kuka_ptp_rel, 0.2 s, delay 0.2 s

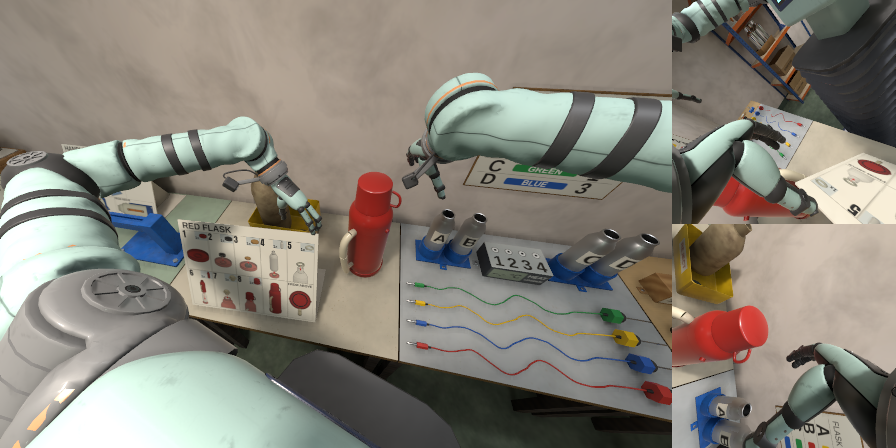R joints 104 33 -78 98 89 -90 70, 496 43 459, 28 -30 -91, 75 66 1, 81, tips 14 -17 100, 18 95 101, 3 95 102. L joints 39 87 -38 115 144 -79 -41, 355 281 343, 0 0 -100, 5 100 0, 76, tips 13 5 104, 18 -83 105, 3 -84 105. Torso joints 352. Base. Head 27 47. Camera 81 37 741, 59 31 -75, 45 -89 -1

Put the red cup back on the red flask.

R: PTP_REL {A1 -0.05, A2 0.19, A3 -0.03, A4 0.30, A5 -0.06, A6 0.01, A7 0.13}
L: PTP_REL {A1 0.07, A2 -0.03, A3 -0.03, A4 0.07, A5 -0.07, A6 0.02, A7 0.13}
